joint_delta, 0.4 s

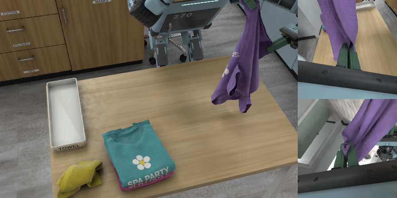R joints 140 11 -43 71 69 -93 -32, 612 -28 1294, 64 49 -59, -75 22 -62, 5. L joints 115 42 -57 86 -53 69 -68, 583 115 1076, 5 -90 -42, -92 12 -36, 3. Torso joints 319. Base. Camera 1364 -532 1828, -64 16 -75, 24 97 1

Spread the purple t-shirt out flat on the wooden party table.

R493537535521546428582501 L565511477547398478540499 B500500500
